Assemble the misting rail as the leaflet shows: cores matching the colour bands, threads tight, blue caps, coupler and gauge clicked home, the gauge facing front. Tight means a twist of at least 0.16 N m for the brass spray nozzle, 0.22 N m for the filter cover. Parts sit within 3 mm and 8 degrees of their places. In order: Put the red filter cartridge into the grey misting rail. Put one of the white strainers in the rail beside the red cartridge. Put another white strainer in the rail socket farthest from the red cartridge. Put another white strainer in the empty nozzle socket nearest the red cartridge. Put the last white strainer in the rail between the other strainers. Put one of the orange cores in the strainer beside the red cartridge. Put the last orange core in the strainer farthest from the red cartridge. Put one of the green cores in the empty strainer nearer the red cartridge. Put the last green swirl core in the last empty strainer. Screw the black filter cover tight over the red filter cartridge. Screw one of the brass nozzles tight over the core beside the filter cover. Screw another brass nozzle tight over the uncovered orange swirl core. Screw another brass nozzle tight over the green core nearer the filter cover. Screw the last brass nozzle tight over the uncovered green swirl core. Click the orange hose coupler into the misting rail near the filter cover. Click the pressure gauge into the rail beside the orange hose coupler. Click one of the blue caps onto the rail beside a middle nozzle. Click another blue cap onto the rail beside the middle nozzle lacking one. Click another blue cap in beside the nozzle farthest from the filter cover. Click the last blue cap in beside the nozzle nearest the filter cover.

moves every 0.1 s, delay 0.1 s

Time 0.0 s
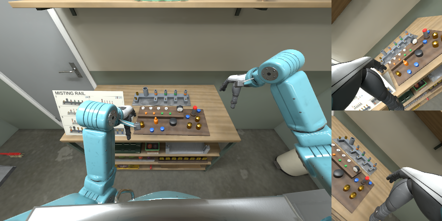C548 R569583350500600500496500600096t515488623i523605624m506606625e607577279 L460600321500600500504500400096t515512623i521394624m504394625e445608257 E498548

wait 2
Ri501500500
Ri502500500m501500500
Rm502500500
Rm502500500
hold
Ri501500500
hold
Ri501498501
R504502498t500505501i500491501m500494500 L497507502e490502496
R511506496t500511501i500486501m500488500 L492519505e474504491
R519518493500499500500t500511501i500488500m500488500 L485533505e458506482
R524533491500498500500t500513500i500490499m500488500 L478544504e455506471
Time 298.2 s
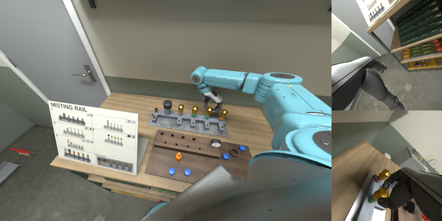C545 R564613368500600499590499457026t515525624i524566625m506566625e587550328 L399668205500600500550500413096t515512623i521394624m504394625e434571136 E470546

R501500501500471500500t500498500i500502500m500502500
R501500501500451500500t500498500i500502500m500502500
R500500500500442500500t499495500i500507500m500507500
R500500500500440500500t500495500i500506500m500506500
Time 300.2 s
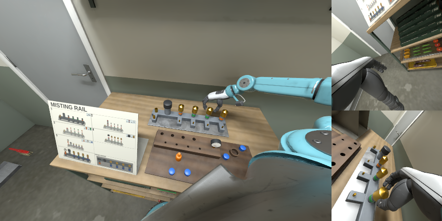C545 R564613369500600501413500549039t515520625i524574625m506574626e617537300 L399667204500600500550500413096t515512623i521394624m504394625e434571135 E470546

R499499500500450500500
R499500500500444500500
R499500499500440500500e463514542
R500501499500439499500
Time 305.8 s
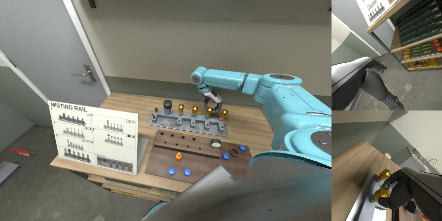C545 R564613369500600500590500456025t514526624i524566625m505567625e587551328 L399668204500600500550500413096t515512623i521394624m504394625e434571136 E470546

R500500500500499500500t501506499i500497499m500497499
R500500500500497500500t500499500i500501500m500501500
R500500500500491500500t500499500i500501500m500501500
R500500500500472501500t500499500i500502500m500502500
R500500500500452501500t500498500i500502500m500502500e522489488
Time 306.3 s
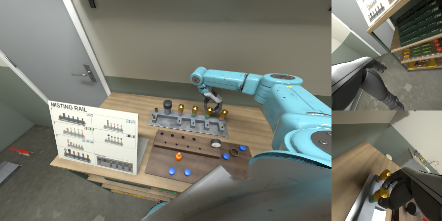C545 R564613369500600500592500462029t514524624i524568625m505568626e588551328 L399668204500600500550500413096t515512623i521394624m504394625e434571136 E470546

R499500499500441500500t500495500i500506500m500506500
R499500499500439500500
R500500499500440500500t501497500i500504500m501503500
R501500500500440500500
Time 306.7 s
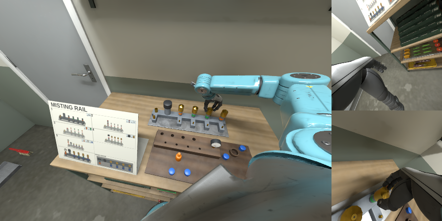C545 R564613369500600500592500538038t514520624i524573625m505573626e599546320 L399668205500600500550500413096t515512623i521394624m504394625e434571136 E470546

R500500499500439500500t501500500
R500500499500440500500
R500500500500445501500
R501500500499449501500
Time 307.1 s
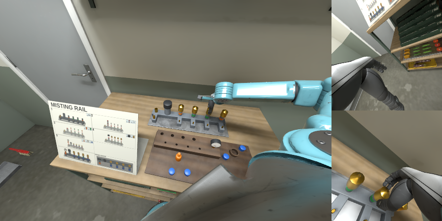C545 R563613368501600500530500596040t515519624i524574625m506574626e613540306 L399668205500600500550500413096t515512623i521394624m504394625e434571136 E470546

R501499501500455501500
R501499501500463502500
R501500501500469501500
R501499502500471501500
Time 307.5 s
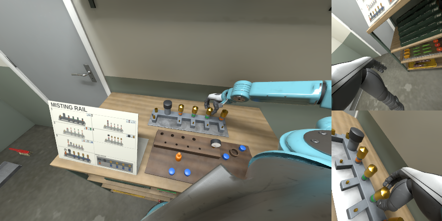C545 R563613368501600499465501594040t515519624i524574625m506574626e618535297 L399668205500600500550500413096t515512623i521394624m504394625e434571136 E470546

R501499502500471500500
R501500501500471500500
R500500500500470500500
R500500500500470501500
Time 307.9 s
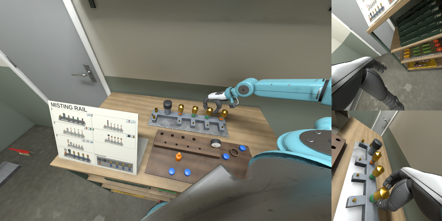C545 R564613368501600500433501575040t515519624i524574625m506574626e618535298 L399668205500600500550500413096t515512623i521394624m504394625e434571136 E470546

R499500500500467501500
R499500500500458500500
R499500500500450500500
R500500501500444500500
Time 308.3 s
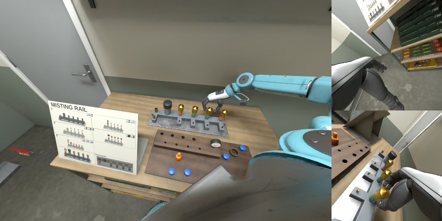C545 R564613368500600500407500537040t515519624i524574625m506574626e614539304 L399668205500600500550500413096t515512623i521394624m504394625e434571136 E470546

R500500501500440500500e463516541
R500500500500439500500
R500499501500439499500
R500501499500439498500
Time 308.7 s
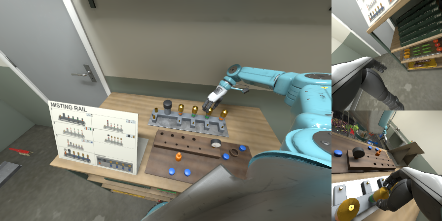C545 R564613369499600501415499447040t515519624i524574625m506574626e600546319 L399668204500600500550500413096t515512623i521394624m504394625e434571135 E470546

R500501500500439498500e460503525
R500500500500439498500
R500499501500443498500
R501500501500463498500
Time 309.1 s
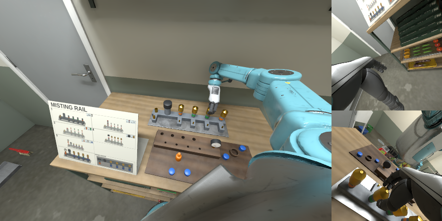C545 R564613368499600500486500401040t515519624i524574625m506574626e584548330 L399668204500600500550500413096t515512623i521394624m504394625e434571136 E470546

R501501501500485499500
hold
hold
Rt500503500i500497500m500496499
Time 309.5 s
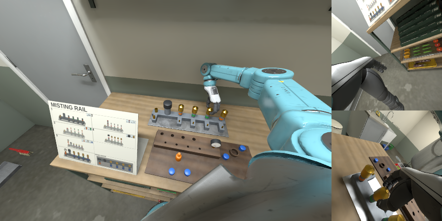C545 R564613369499600500520500402040t515519624i524574625m506574626e582548331 L399668205500600500550500413096t515512623i521394624m504394625e434571136 E470546

R500500500500501500500t500505500i500495500m500494499
Rt500505500
R500500500500501500500t500505500i500495500m500495500
Rt500504500i500495500m500501500
R500500500501503500500t500499500i500495500m500501500
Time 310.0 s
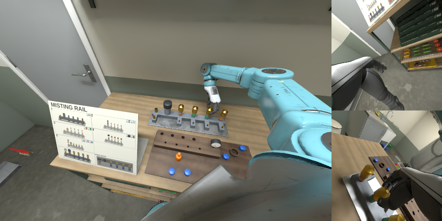C545 R564613369500600500519500402030t515524624i524569625m506569625e582548331 L399668205500600500550500413096t515512623i521394624m504394625e434571136 E470546

R500500500501511500500t500504499i499498499m500497499
R500500500500521500500t501513497i499495498m500493498
R500500500500537500500t501515496m500492498
R500500500500551500500t502516496i499493498e520498490
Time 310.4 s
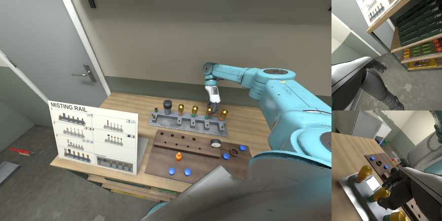C545 R564613369500600500503500400028t515525624i524567625m506568625e583548331 L399668205500600500550500413096t515512623i521394624m504394625e434571136 E470546

R500500500500558500500t502516496m499493498
R500500500500559500500t502518495i498491498m499491497
R500500499500559501500t503520494i498490497m499490496
R500500500500559501500t503522493i498489497m500490496
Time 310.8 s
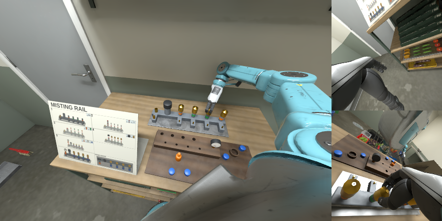C545 R564613369501600500439501421026t515526624i524567625m506567625e594547324 L399668205500600500550500413096t515512623i521394624m504394625e434571136 E470546

R500500500500559501500
R500500500500558500500
R500500499500553500500
R500500499501547500500
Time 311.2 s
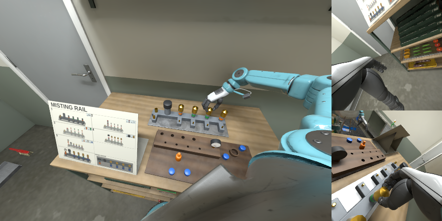C545 R564613369501600499400501505025t515526624i524567625m506567625e611542309 L399668205500600500550500413096t515512623i521394624m504394625e434571136 E470546

R500500499501542500500
R500500500501536501500e510492484
R500500500500532501500
R500500500500530500500
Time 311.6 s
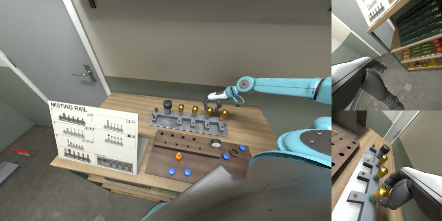C545 R564613368501600500422501562025t515527624i524567625m506567625e617536299 L399668205500600500550500413096t515512623i521394624m504394625e434571136 E470546

R500500499500530500500
R499500499500531500500
R499500500500532500500
R500500500500532500500
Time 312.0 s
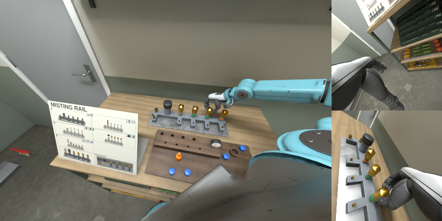C545 R564613368500600500455500589025t514527624i524567625m506567625e618535297 L399668204500600500550500413096t515512623i521394624m504394625e434571135 E470546

R500500500500539500500
R500500500500548500500
R500500501500555500500
R500500501500559500500
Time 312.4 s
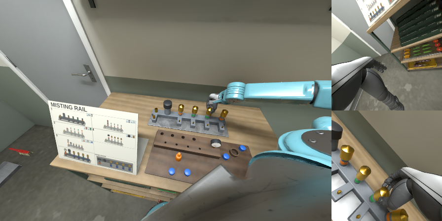C545 R564613368500600500500500600025t514527624i524567625m506567625e616538302 L399668204500600500550500413096t515512623i521394624m504394625e434571136 E470546

R500500501500560499500e467519540
R500500501499560499500
R500500501499560499500
R500500500499560499500
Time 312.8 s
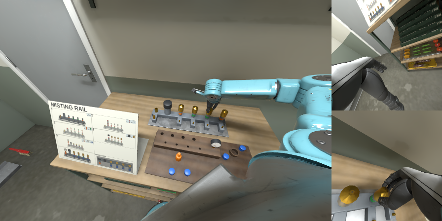C545 R564613369499600500581500558025t514526624i524566625m506567625e604546317 L399668205500600500550500413096t515512623i521394624m504394625e434571136 E470546

R500500500499560499500
R500500500499560500500e470507519
R500499500499547500500
R500499500499524500500
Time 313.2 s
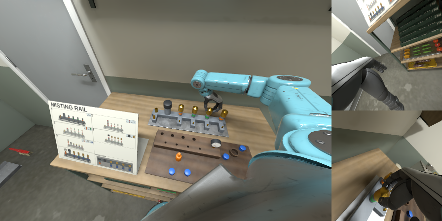C545 R564613369500600501597501476025t514527624i524566625m506567625e590551326 L399668205500600500550500413096t515512623i521394624m504394625e434571136 E470546

hold
Rt505522493
hold
Rt503511498i499495499m500495499
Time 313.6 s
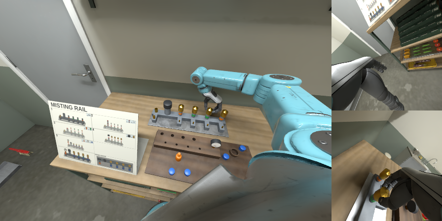C545 R564613369500600500590500456025t514527624i524566625m506567625e587551328 L399668204500600500550500413096t515512623i521394624m504394625e434571136 E470546

Rt499500500i500499500m500499500
R500500500500498500500t499499500i500501500m500501500
R500500500500495500500t499499500i500502500m500502500
R500500500500482500500t500499500i500502500m500502500
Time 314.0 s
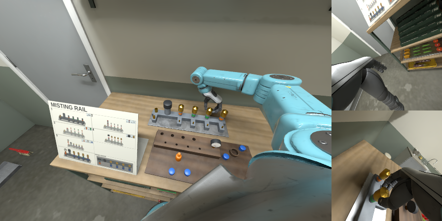C545 R564613369500600500590500457028t514525624i524567625m506568625e587551328 L399668204500600500550500413096t515512623i521394624m504394625e434571136 E470546

R500500500500461500500t500498500i500503500m500503500
R500500499500445500500t501495500i500504500m500505500e526488485
R500500499500440500500m500504500
R500500499500440500500t501497500m500502500
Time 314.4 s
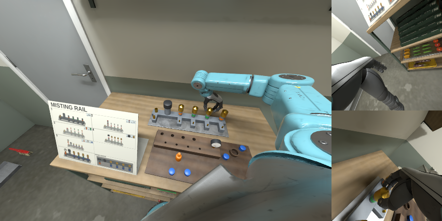C545 R564613369500600500600500506034t514522624i524571625m506572625e594549324 L399668204500600500550500413096t515512623i521394624m504394625e434571136 E470546

R500501499500440500500i499501500
R500500499500439500500
R500500500500439500500
R500500500500442501500i500501500
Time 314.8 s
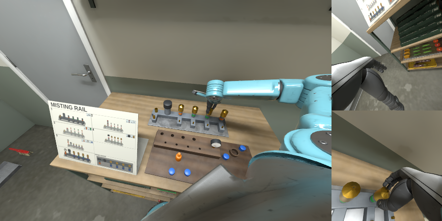C545 R564613368500600500568500574039t515520624i524573625m506574625e608543311 L399668204500600500550500413096t515512623i521394624m504394625e434571136 E470546

R501500500499447501500
R501499500500452501500
R501499501500460501500
R501500501500467501500
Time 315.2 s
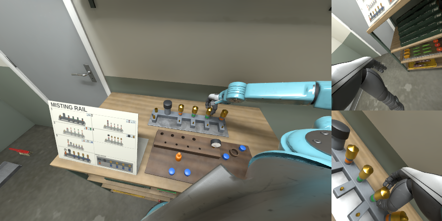C545 R563613368501600499484501599039t515519624i524574625m506574625e617537299 L399668204500600500550500413096t515512623i521394624m504394625e434571136 E470546

R501500502500470501500
R501500501500471501500
R501499501500471500500
R500500501500470500500
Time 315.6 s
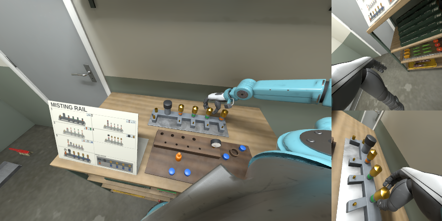C545 R564613368500600499442501581039t515519624i524574625m506574625e618535297 L399668204500600500550500413096t515512623i521394624m504394625e434571136 E470546

R500500501500470500500
R500500500500469501500
R499500500500462501500
R499500500500454500500
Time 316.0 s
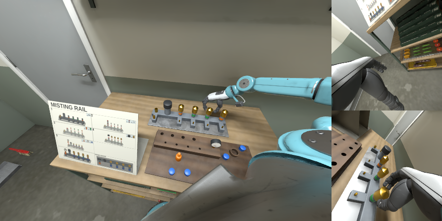C545 R564613368500600500413501549039t515519624i524574625m506574625e616537301 L399668204500600500550500413096t515512623i521394624m504394625e434571136 E470546

R499500500500447500500
R500500500500442500500e467516540
R500500500500439500500
R500499501500439499500
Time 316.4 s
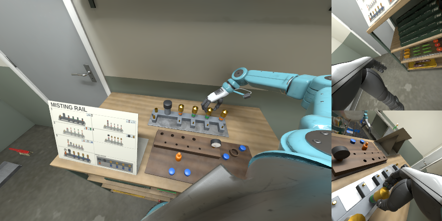C545 R564614368500600500402500478039t515519624i524574625m506574625e607544313 L399668204500600500550500413096t515512623i521394624m504394625e434571136 E470546

R500501500500439499500
R500501500500439499500
R500500500500439498500e465501520
R500500500501439498500
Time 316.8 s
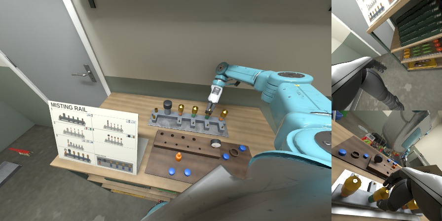C545 R564613368498600500446499416039t515519624i524574625m506574625e589549327 L399668204500600500550500413096t515512623i521394624m504394625e434571136 E470546

R500500501500452498500
R501500501500475498500
hold
hold
